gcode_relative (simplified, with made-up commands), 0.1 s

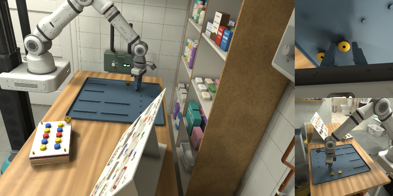R 637 -67 37, 0 0 -100, -39 -92 0, 34. Base. Camera 643 -1196 614, 4 86 -50, 99 1 10

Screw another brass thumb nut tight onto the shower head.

G91 G1 X0.2 Y0.0 Z-1.7
